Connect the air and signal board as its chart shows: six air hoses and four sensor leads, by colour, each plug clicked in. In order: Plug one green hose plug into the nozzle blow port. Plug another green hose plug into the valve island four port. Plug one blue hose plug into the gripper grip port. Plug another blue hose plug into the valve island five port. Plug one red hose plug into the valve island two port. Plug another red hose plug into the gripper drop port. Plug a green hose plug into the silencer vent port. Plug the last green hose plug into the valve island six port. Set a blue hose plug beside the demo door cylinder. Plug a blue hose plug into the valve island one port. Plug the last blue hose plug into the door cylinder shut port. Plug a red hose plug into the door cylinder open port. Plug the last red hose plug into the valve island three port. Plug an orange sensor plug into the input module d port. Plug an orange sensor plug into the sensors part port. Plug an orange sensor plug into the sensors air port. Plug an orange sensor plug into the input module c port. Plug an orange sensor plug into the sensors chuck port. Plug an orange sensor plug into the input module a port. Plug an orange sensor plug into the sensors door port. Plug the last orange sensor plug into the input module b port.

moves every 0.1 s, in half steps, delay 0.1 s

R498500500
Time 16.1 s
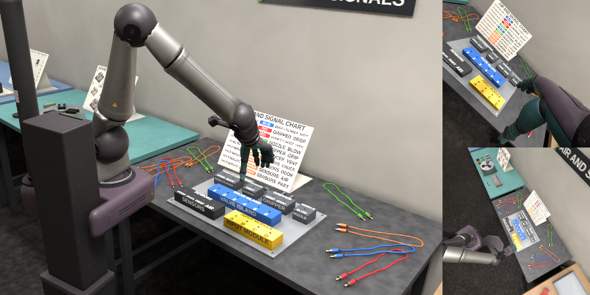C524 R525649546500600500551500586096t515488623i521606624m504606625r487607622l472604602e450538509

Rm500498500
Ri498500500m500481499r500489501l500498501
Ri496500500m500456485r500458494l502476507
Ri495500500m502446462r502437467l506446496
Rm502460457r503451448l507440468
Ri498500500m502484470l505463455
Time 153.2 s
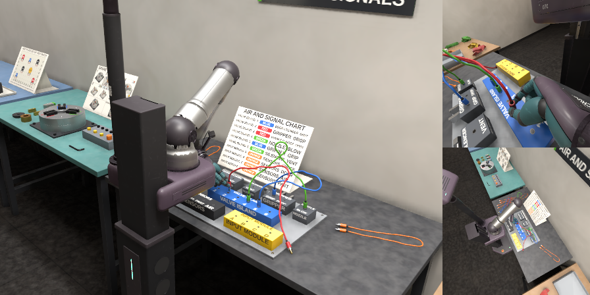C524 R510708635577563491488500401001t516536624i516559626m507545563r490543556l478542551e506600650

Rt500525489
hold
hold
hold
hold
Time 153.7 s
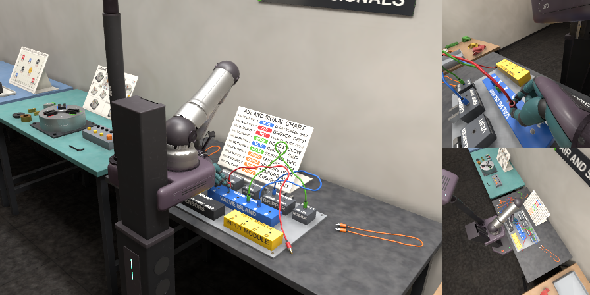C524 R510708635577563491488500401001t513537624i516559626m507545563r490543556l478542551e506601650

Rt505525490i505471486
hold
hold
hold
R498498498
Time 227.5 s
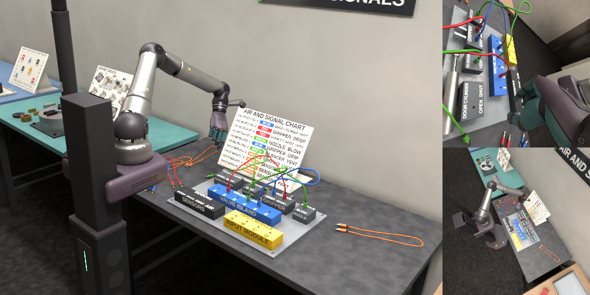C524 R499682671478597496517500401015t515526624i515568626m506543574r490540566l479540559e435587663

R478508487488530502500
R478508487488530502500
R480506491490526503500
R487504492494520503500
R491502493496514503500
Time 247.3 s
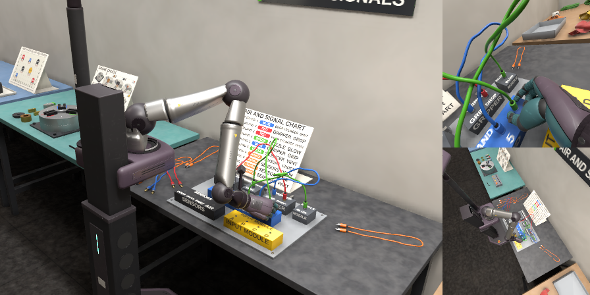C524 R548713599534562570590500456013t516527624i515567625m507543570r490541562l479539557e513610619

R483430468m499500502r500500502l500500502
R482402464m500500502e474426500
R486380474m500500502r500500502e459404512
R490368487m500501502r500499501e445390527
R492362501496498503500r500499501e429382539
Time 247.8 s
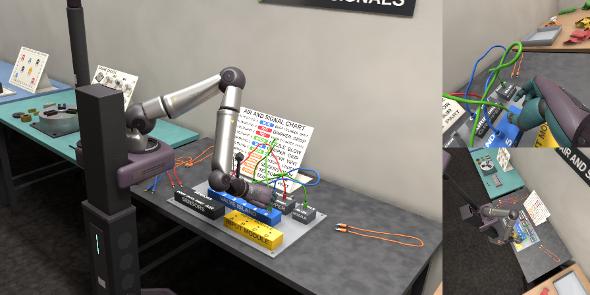C524 R545696593535563570590500456012t516527624i515567625m506542573r490541565l479539560e509599619

R488368512491496505500m500501501
R471404535479492509500m500501501
R454446558470490513500
R441478578462488516500e404432598
R436490587460486516500e392440601
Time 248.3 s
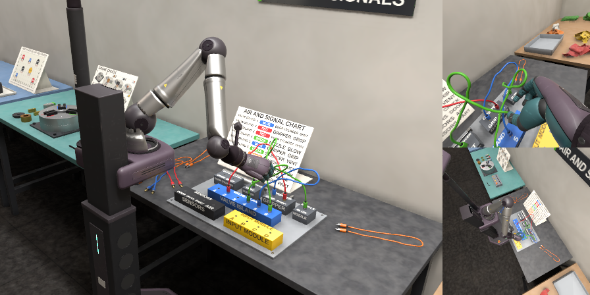C524 R540676599528573562591500460013t516527624i515567625m506544574r490540566l479539560e493576630

R436494587460486516500e383446593
R437496580462486514500e378450577
R446496569467488511500e387458558
R454498558473490510500e401466541
R466498542479494507500
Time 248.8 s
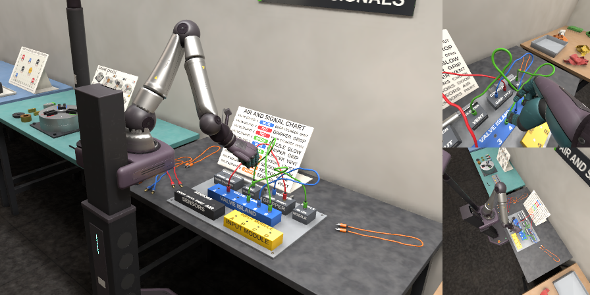C524 R527675615514590542595500468013t516527624i515566625m506544574r490540566l479539560e469564649

R474498530484496504500
R484498517
hold
R498500500
hold
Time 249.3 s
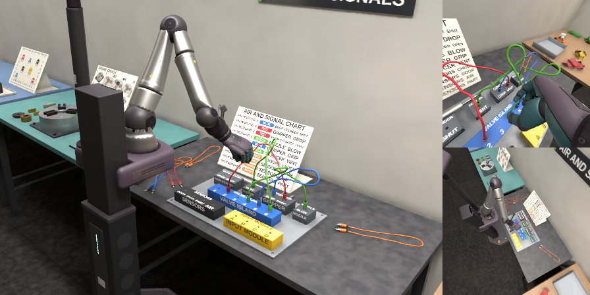C524 R523675620511593534596500470013t516527624i515566625m506544574r490540566l479539560e457561653

hold
hold
hold
R502500498
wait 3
B499500500
B494505500
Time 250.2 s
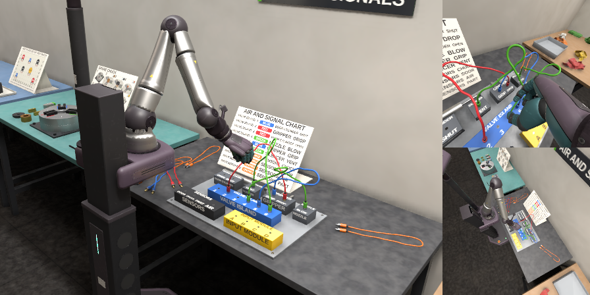C524 R523675620511593534596500471013t516527624i515566625m506544574r490540566l479539560e458561653

B485513500
R494496499500500500500 B474522499
R492496499 B465529499
B458535499
B455539500
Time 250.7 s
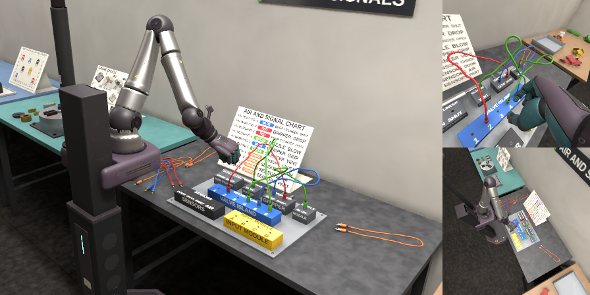C524 R507675618511593534596500470013t516527624i515566625m506544574r490540566l479539560e444561651

B454540500
B456538499
B460534499
B467528499
B475520500
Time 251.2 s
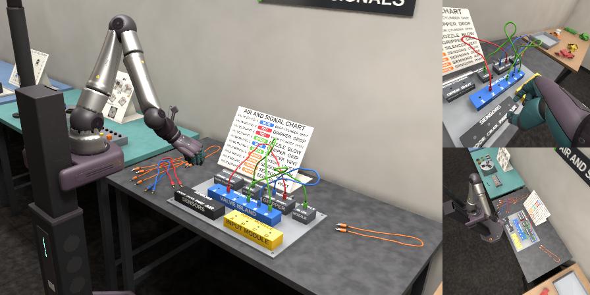C524 R476675614511593534595500470013t516527624i515566625m506544574r490540566l479539560e413561647

B485512500
hold
hold
hold
hold
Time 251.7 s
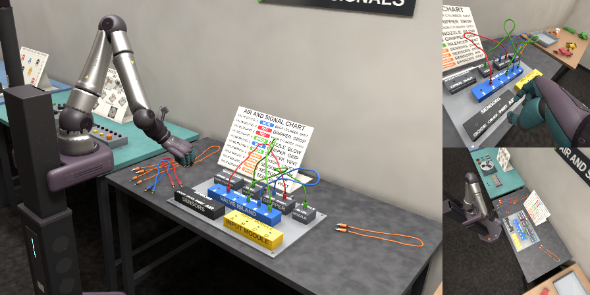C524 R470675613511593534595500470013t516527624i515566625m506544574r490540566l479539560e404561646

hold
R487498510494498501500
R480498525488496504500
R465498548479492505500
R451498562471490508500e388478509
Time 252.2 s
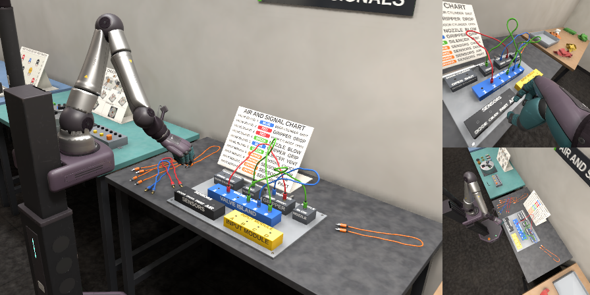C524 R468675615509595530596500471013t516527624i515566625m506544574r490540566l479539560e401560646

R440498574463488510500
R433498581461488510500
R432498585459486508500
R432500585459486508500
R432506585457486507500
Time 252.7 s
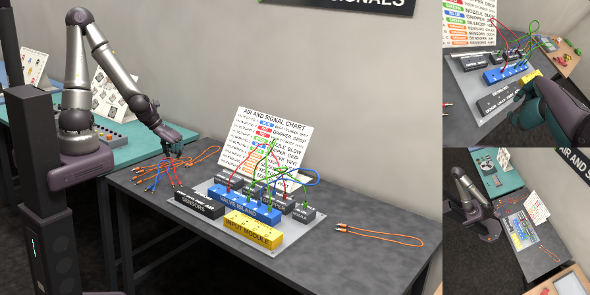C524 R455675631501600505598500480013t516527624i515566625m506544574r490540566l479539560e376555644

R432514585457486507500
R432534585458486506500
R432558583458486506500
R435580579460488504500
R438594574460488504500
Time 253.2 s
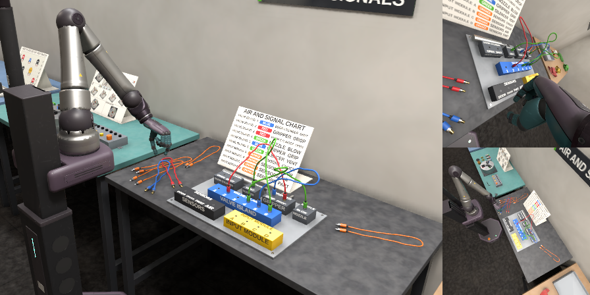C524 R441681648498596474599499490013t516527624i515566625m506544574r490540566l479539560e368556646

R447604563464488503500
R457610551468490503500e495604614
R471612533474492504500e499606601
R483606519482496503500e503602587
R493592505e500590567
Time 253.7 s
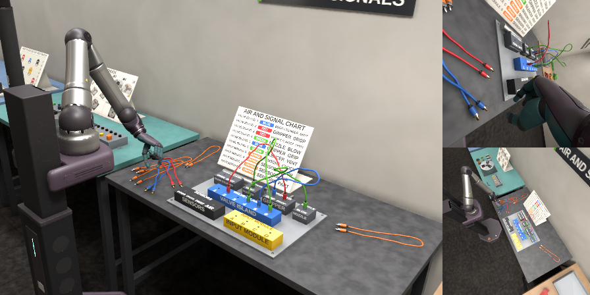C524 R432703660499587451600499498013t516527624i515566625m506544574r490540566l479539560e364577672

R498576500e500574551
R499556496
R500540498
R500522498
R500510498
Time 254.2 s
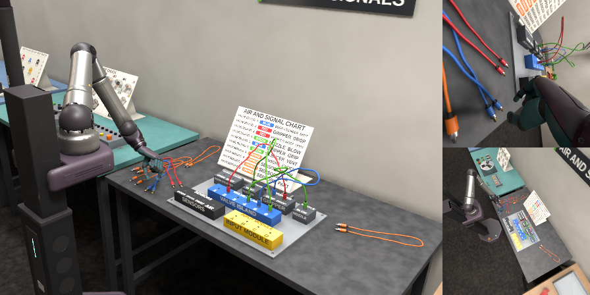C524 R431717660499586448600500498013t516527624i515566625m506544574r490540566l479539560e364592683

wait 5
R502498498
hold
hold
R503508493496498501500t499501500i500497499
R502518486490498500500t500511498i501488497m500500498r500500498l500500498
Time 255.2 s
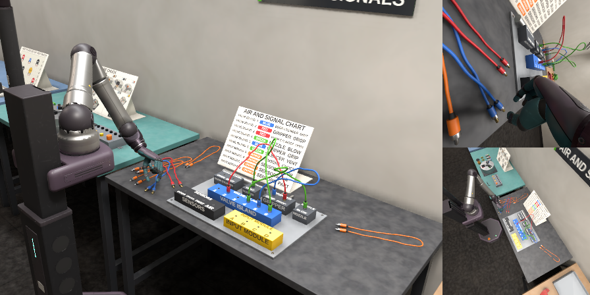C524 R431718660499586448600500498013t516527624i515566625m506544574r490540566l479539560e364593683

R503528477482500501500t500503500i500496499m499500500r500501500l501500500
R502534473476500500500t501512497i502489497m500500498r500500498l500500498
R503538479476500500500t500496502i499506502m500500501r500500501l500500501
R500538488480500501500
R501534494488500500500t499493502
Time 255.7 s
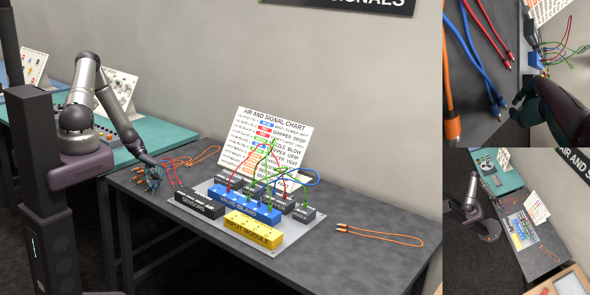C524 R432724656499578437600500499003t516534624i516560624m506544573r490540565l479539559e366601687

R499528496
R499520496
R500512498
R500506500
R500504502
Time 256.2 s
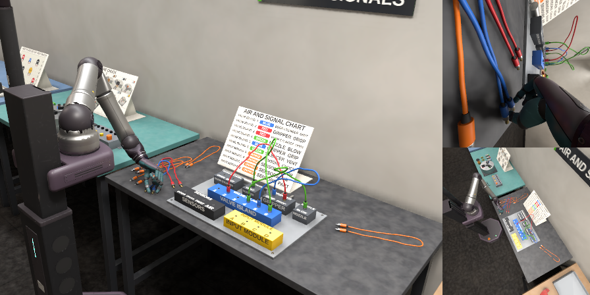C524 R432729655499575434600500498010t515529625i515564626m506544574r490540566l478539560e367608690

R501500508
R500500514
R501500518t501500500
R501500518
R500500516
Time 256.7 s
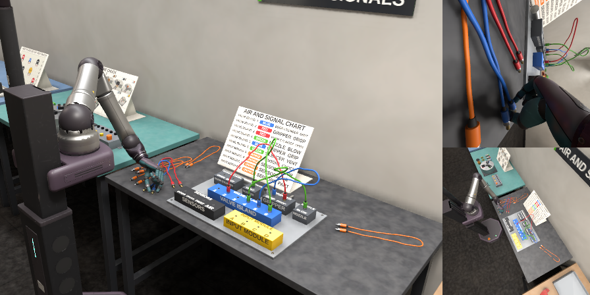C524 R432729658499575434600500498010t515529625i515564626m506544574r490540566l478539560e368608690

R500500514
hold
hold
hold
hold
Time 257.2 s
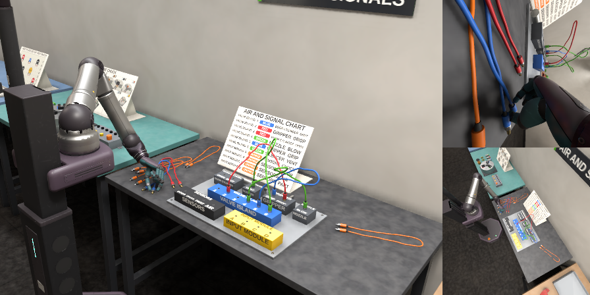C524 R432729661499575434600500498009t514529625i515564626m506544574r490540566l478539560e368608690

hold
hold
hold
Rt502499500
hold
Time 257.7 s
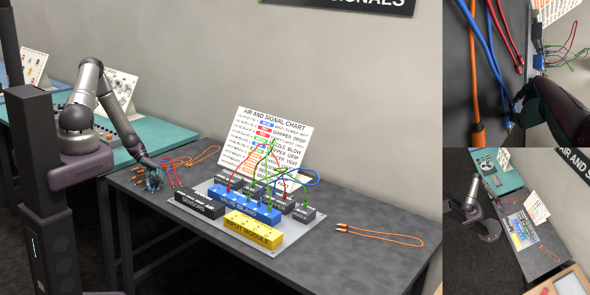C524 R432729661499575434600500498009t514529625i515564626m506544574r490540566l478539560e368608690

hold
hold
R498500498498498500500
R498498498496496501500
Ri500501499
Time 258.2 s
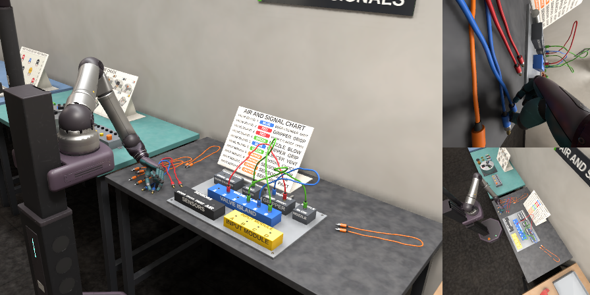C524 R432729661499575433600500499010t515529624i515564626m506544574r490540566l478539560e368608690

hold
Ri500501500
Rt500505500i500498501
hold
R500500498t499505500i500495500
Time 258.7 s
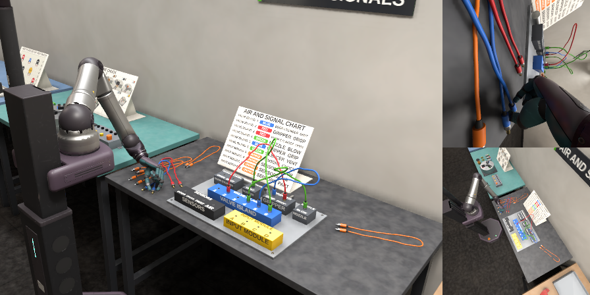C524 R431729661500574432600500500008t516531624i515564626m506544574r490540566l478539560e368608690

Rt499505500i500494500
Ri501494500
Rt501504499i501496499
Rt502510496i502490496m500500498r500500498l500501498
Rt502516494i502484493m500500497r500500497l501500497
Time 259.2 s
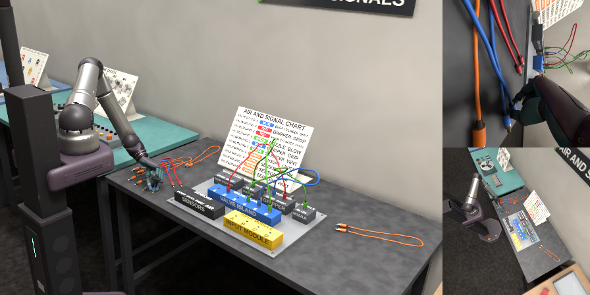C524 R431729661500574432600500500003t515534625i516561626m506544574r490540566l478539560e368608690

Rt502517494i503483494m500500497r500500497l501501497
Rt502517494m500500497r500500497l501501497
Ri503484494m500500497r500500497
Rm500500497r500500497l500500498
Rm500500497r500500497l500500498
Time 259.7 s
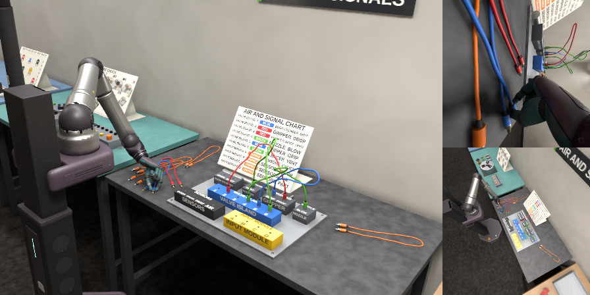C524 R431729661500574432600500500001t515535624i516559625m506544569r490540561l479540555e368608690

hold
Rm500500497r500501497l500501498
Rt503525489i504476489m500500497
R500498498t504532485i505470485m500500497l500501498
R500488498i506469484m500501498r499501499
R502472500
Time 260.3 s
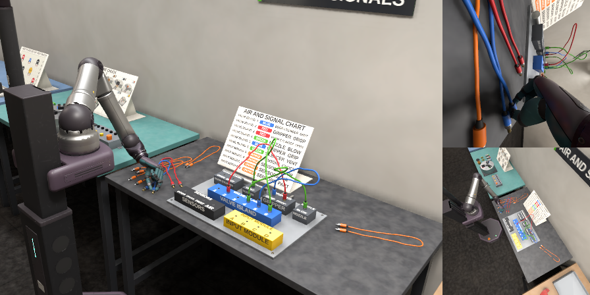C524 R431729661500574432600500500001t515536624i516559625m506544564r490541557l478541552e368608690

R505450509500498500500t505532485r500502499e505452483
R510424525
R514402538500496500500
R517384548498494500500
R518374550494492499500
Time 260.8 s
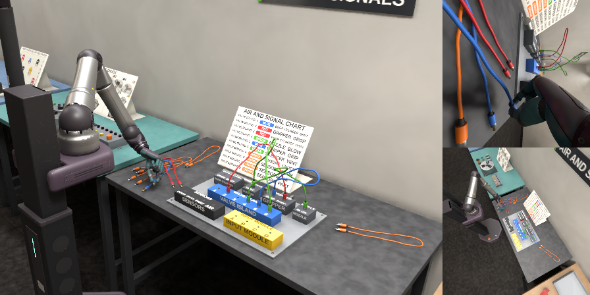C524 R433718665501574433600500502001t516536624i516559625m506545563r490543556l478542551e369598686

R518370552490490500500
R516370552486490498500
R516370552480490499500
R516370552477490497500
R516370552475490498500
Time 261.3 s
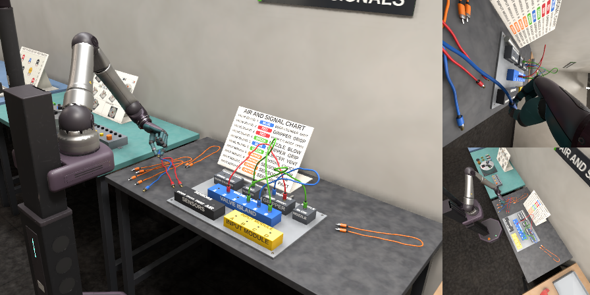C524 R437691676506569427600500508001t516536624i516559625m506545563r490543556l478542551e369580675

R516370552475490496500
R516370550475490496500e505474479
R515368548475490496500
R515366542473490496500
R511364533473490496500
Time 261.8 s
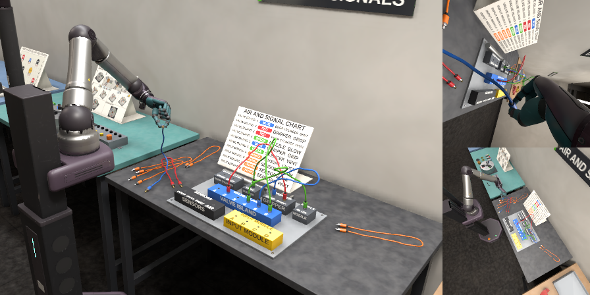C524 R440663687513555417599500516001t516536624i516559625m506545563r490543556l478542551e369573669

R505362521473490494500
R506362511475490494500
R509362505477490493500
R512360502479490495500
R516358502485490496500
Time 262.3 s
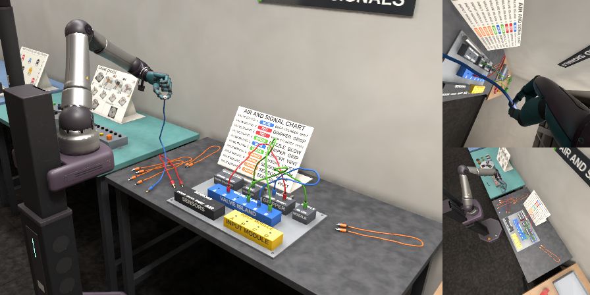C524 R443634692521538410597500523001t516536624i516559625m506545563r490543556l478542551e368567663

R518358501490490498500
R520358501496490499500
R520358501498490498500
R520358501500492498500
R520360501500492498500
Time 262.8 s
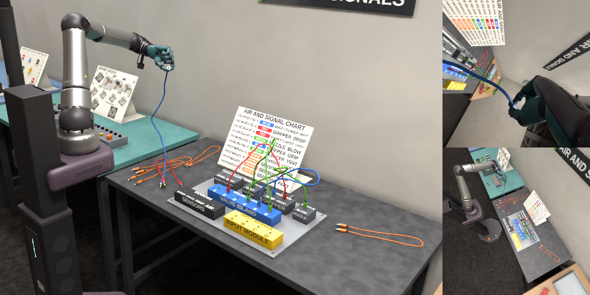C524 R447603693529531409595500530001t516536624i516559625m506545563r490543556l478542551e368560654

R518366501
R516382500498496500500
R512404498
R512430498
R516456498
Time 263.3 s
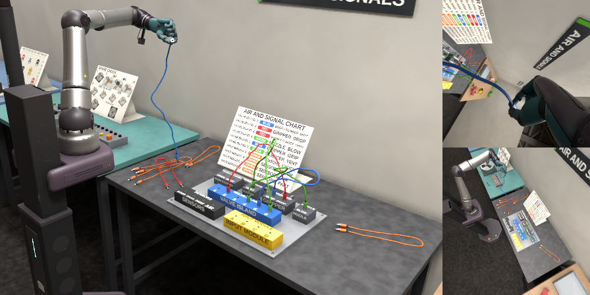C524 R450577694532531411594500534001t516536624i516559625m506545563r490543556l478542551e370558650

R522476499
R528488500
R532494499
R536498499
R536500499
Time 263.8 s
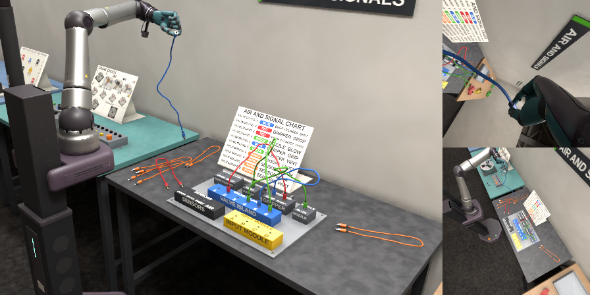C524 R455571695532530410594500534001t516536624i516559625m506545563r490543556l478542551e373559652

R536500499
R534502499502498500500
R536508499
R536518500
R536532500
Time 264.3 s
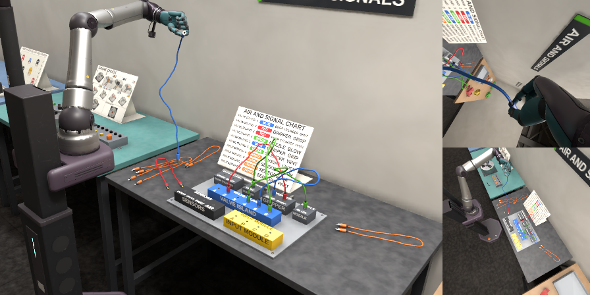C524 R463572695533531411594500534001t516536624i516559625m506545563r490543556l478542551e376560654

R535540501
R530546497
R524546496
R516548498
R510548498
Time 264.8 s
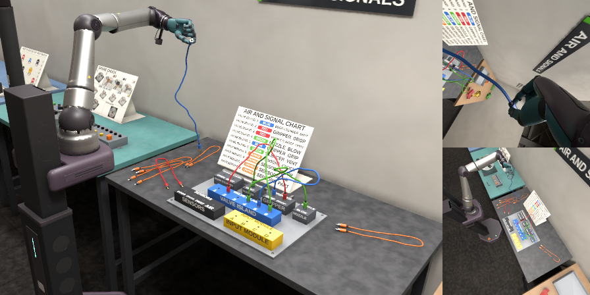C524 R470580696533531411594500534001t516536624i516559625m506545563r490543556l478542551e379562657

R504548497
R501546496
R499546496
R499546496
R499548496
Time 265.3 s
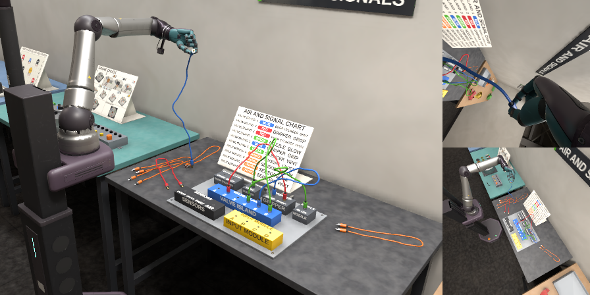C524 R471590696533531411594500535001t516536624i516559625m506545563r490543556l478542551e378563658

R501548496
R501546496
R501540496
R499534496
R499526496
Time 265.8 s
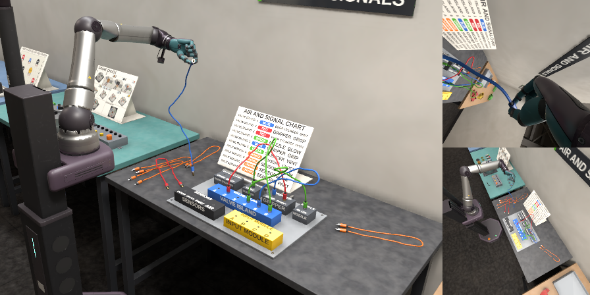C524 R471600696533531411594500535001t516536624i516559625m506545563r490543556l478542551e378565660

hold
hold
hold
hold
hold
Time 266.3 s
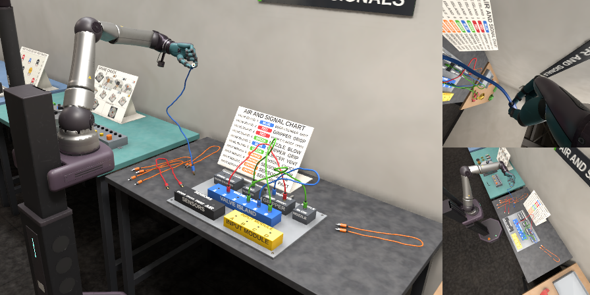C524 R471604696533531411594500535001t516536624i516559625m506545563r490543556l478542551e378565661

hold
R501498494
hold
Rt503532485m500500499
hold
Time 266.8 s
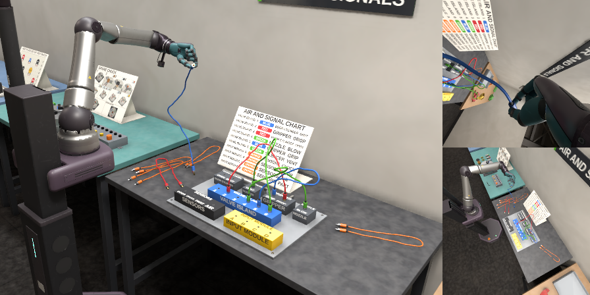C524 R471604696533531411594500535001t516536624i516559625m506545563r490543556l478542551e378565661

hold
hold
hold
hold
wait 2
R499520496
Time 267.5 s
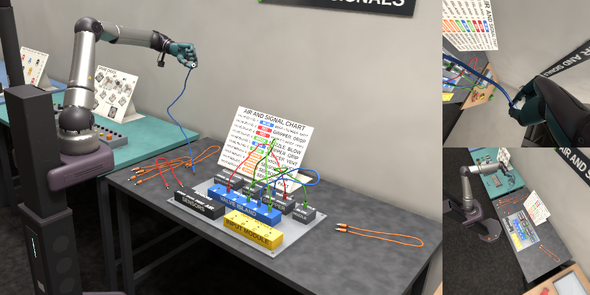C524 R471604696533531411594500535001t516536624i516559625m507545562r490543556l478542551e378565661

R499544496
R499578496504504501500
R501604496510508502500
R505622493521516507500
R508632489528520510500
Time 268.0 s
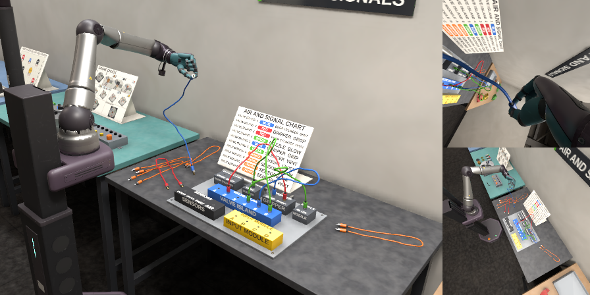C524 R471618696530534411595500532001t516536624i516559625m507545562r490543556l478542551e378568664

R516630475534524509500
R526626458534524509500
R535616438533524507500
R543610425533522505500
R550602416533522503500
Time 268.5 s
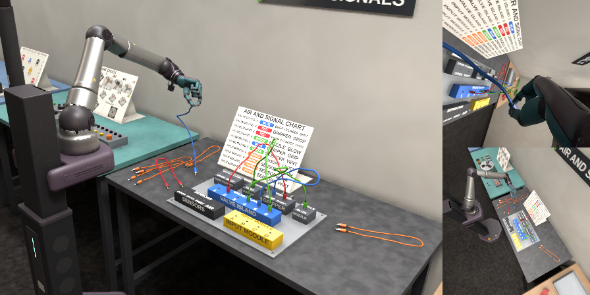C524 R475645689513555417599500516001t516536624i516559625m507545562r490543556l478542551e385573669

R553594409533522503500
R558570400537524502500
R561546394539526502500e555478461
R557518398542524500500e549466448
R549504408544522497500e540462441
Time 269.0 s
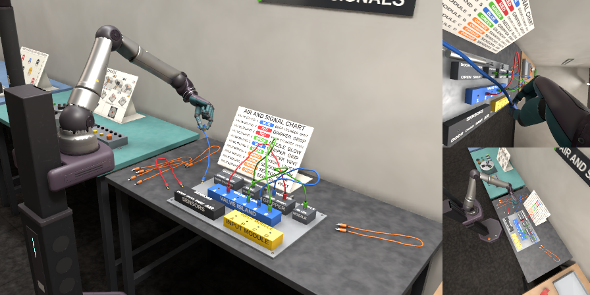C524 R486662670499574433600500498001t516536624i516559625m507545562r490543556l478542551e394573666

R541496423544520495500
R534494432546518495500
R529494441545516493500
R528496443545514493500
R526496445547514493500
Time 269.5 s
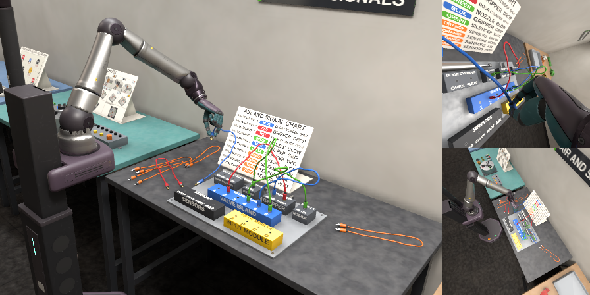C524 R494663655494592461599500484001t516536624i516559625m507545562r490543556l478542551e400565654

R526496445547512491500
R522496448547512489500
R519496453547512489500
R516496459547514489500
R513498466545514487500
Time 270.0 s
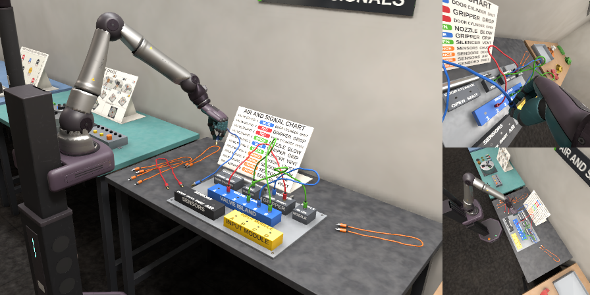C524 R499663646498600494597500475001t516536624i516559625m507545562r490543556l478542551e403558641

R508498472544514485500
R503500479544512485500
R498500484546512485500
R496500488546512485500
R495500491544514483500
